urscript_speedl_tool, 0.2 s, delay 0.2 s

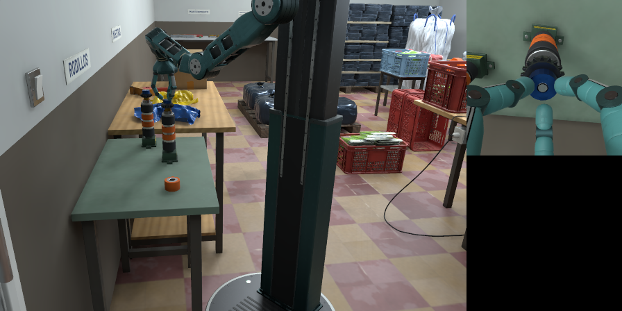R -269 354 1594, -1 100 0, -27 -1 -96, 25, tips 0 -21 153, 18 10 153, -18 10 152. Base. Camera 636, 1 36 93, 100 -2 0

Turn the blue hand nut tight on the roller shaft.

speedl(in_tool([0.001, -0.002, 0.027, -0.01, -0.01, -1.24]), a=5)
rq_move(212)
set_thumb([0.000, 0.000, 0.000])
set_index([0.000, 0.000, 0.000])
set_middle([0.000, 0.000, 0.000])
set_base([0.000, 0.000, 0.00])
